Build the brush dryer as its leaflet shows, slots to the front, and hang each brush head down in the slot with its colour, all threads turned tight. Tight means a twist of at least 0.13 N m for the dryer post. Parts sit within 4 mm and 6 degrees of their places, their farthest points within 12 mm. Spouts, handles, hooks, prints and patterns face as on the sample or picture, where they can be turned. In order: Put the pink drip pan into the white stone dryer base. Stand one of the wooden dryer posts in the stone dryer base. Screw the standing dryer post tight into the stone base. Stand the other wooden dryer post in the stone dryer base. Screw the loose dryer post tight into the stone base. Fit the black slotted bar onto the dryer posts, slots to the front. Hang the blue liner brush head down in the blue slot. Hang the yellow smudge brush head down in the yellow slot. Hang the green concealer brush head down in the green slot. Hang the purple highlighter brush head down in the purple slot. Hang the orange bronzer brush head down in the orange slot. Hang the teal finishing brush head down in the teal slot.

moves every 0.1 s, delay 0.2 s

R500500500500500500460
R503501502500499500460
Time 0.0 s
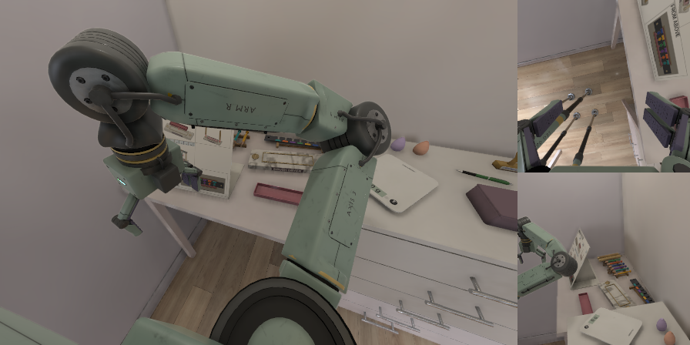C545 R455573296485599505551504586120e546544316

R507503506500498501460
R514507514500496501462
R521511523500494499500e524513490
R528514531500493496500e530507483
R534514534500494493500e531499478
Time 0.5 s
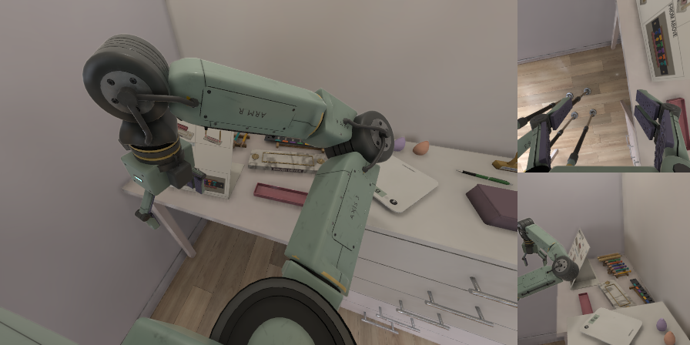C545 R459575300484599504547504588094e549548316

R537515534500495492500e529493474
R538515534499495492500e525495476
R539514532498495493500e522494476
R540514530498496493500e519495479
R543515528498497492500e517498481
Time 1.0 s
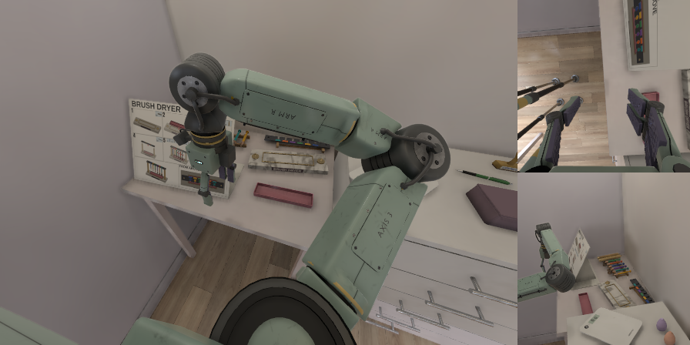C545 R477583318495600501538501593076e564549305

R544516526498497493500e516496479
R545517524498497493500e515498480
R545518523498497493500e513503485
R544520522498497493500e511500485
R544522521499497494500e509496484
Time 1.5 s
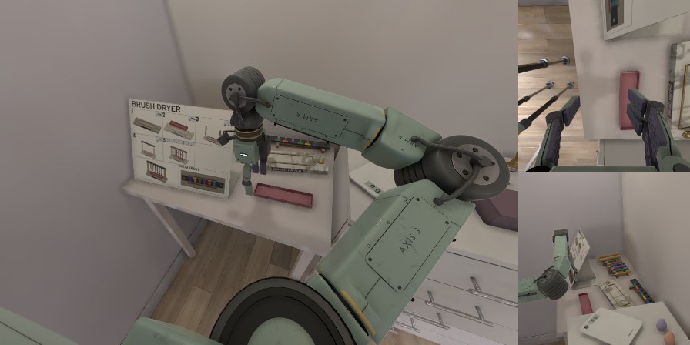C545 R500592332508600496532501595076e574548294

R539523519500497494500e508500488
R530523518500497495500
R519524514501498496500
R509524507501499498500
R503522501
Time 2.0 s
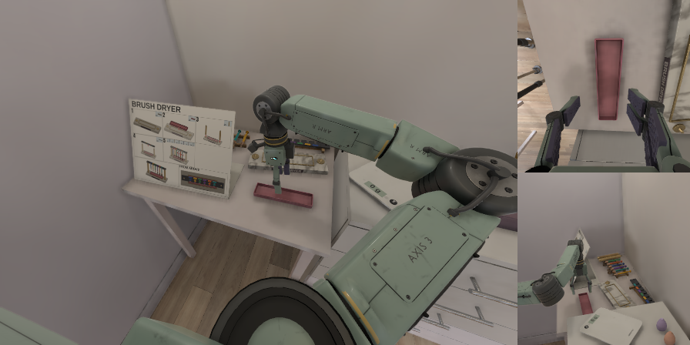C545 R520604342517598494527501596076e579549288

R501518500
R501511499
R500504500
hold
hold
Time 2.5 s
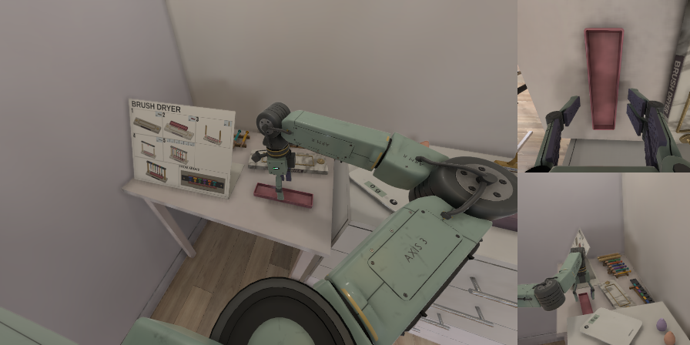C545 R522613343519598495527500596076e580554288

R500501500
R500503500
R500506500
R500511500
R501514500
R501512500
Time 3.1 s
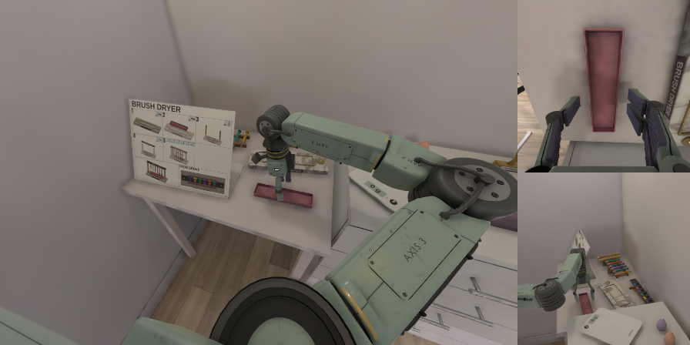C545 R522615343518598495527500596076e580555288

R501508500
R500505500
hold
R500501500
R500500500500500500475
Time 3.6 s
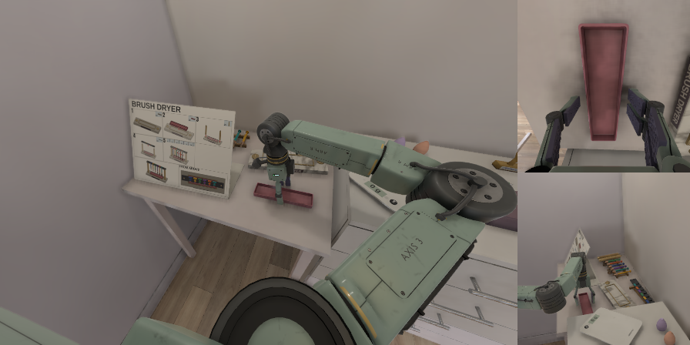C545 R522620343518598495527500596076e581557289

hold
R500500500
hold
hold
hold
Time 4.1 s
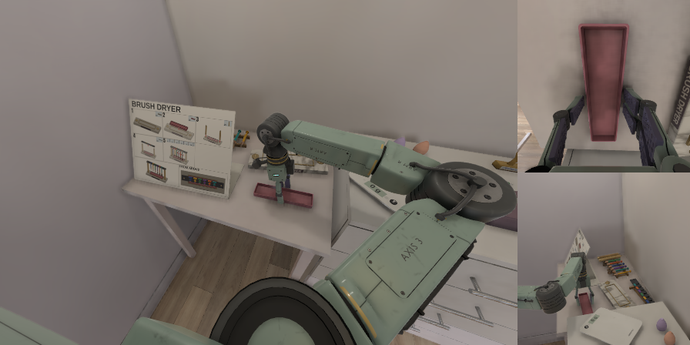C545 R522620343518598495527500596060e581557289

hold
R500500500500500500496
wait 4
R500495500
R500488500
R500479500
R501474501500499500500
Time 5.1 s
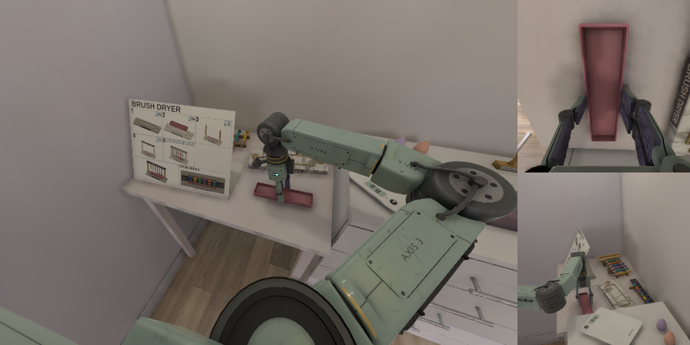C545 R522618343518598495527500596054e581557289

R502473507501497500500
R504474515501496500500
R506476528499494499500
R507479540496492500500
R508485548495492500500
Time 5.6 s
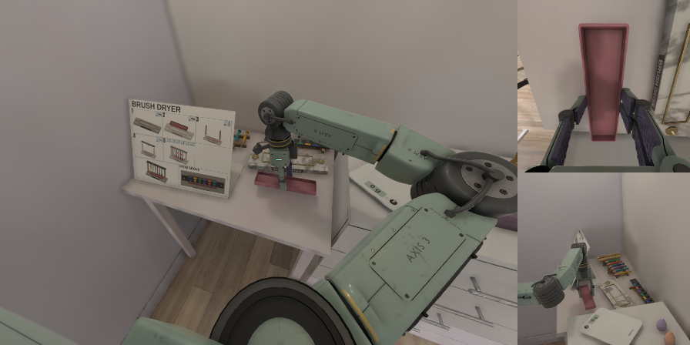C545 R523605347518598496523499597054e579551288

R508491550496494501500
R509496552497495501500
R510501551500496500500
R510509547503498499500
R509514540506500498500
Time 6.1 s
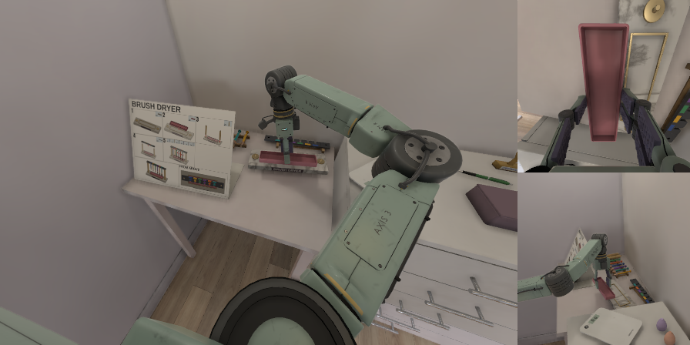C545 R528599373517598490511508599054e568551302

R507515528506501498500
R504513515505501499500
R501508506
hold
hold
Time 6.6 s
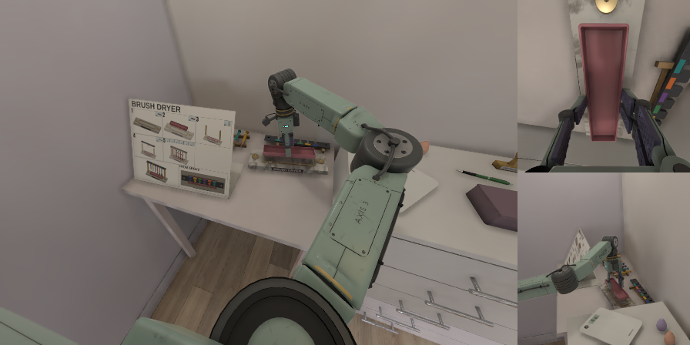C545 R531605388519598497512501599054e561555310

R500500500
hold
R500504500
R499508500
R499513500501501500500
R500514500
R501513500
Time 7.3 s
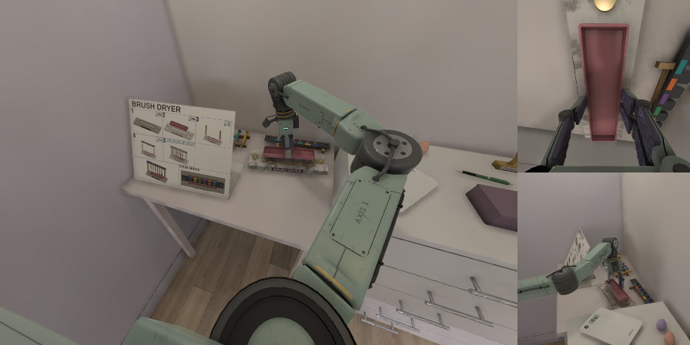C545 R531607388519598498512500599054e562556310

R500510500
R499506500
R500503500500500500514
R500501500
R500501500
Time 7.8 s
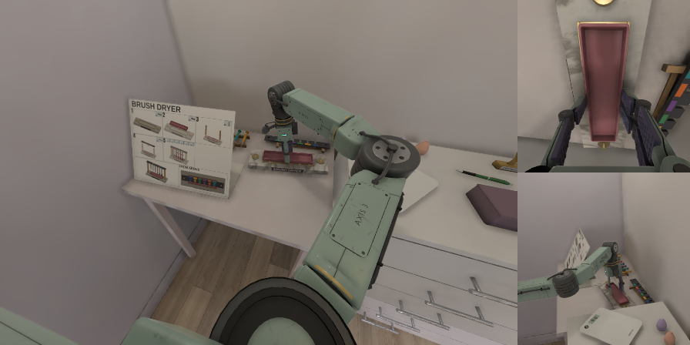C545 R531613388519598498512499599054e563558310

hold
hold
hold
R500495500
R499489500
R499481500
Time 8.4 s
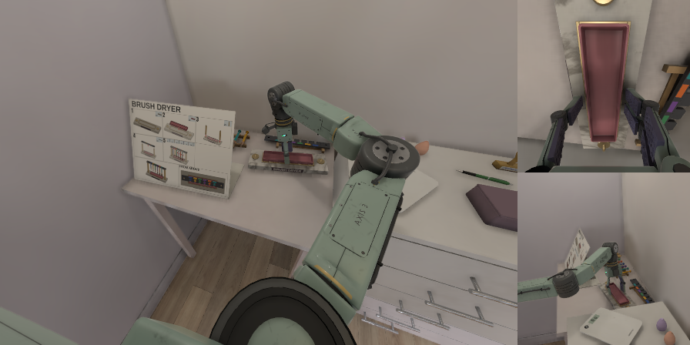C545 R531614388519598498512499599068e563559310

R498476500
R498476498500502501500
R496479494500506502461
R492483484501515505500
R486486473501525508500
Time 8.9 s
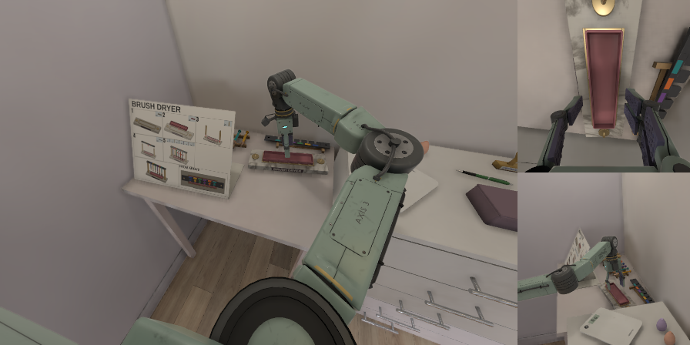C545 R530604388518598498513499599068e561554310

R482493462499535509500
R480501457496540509500
R479508455494541508500
R479511454493541507500
R480511458493537505500
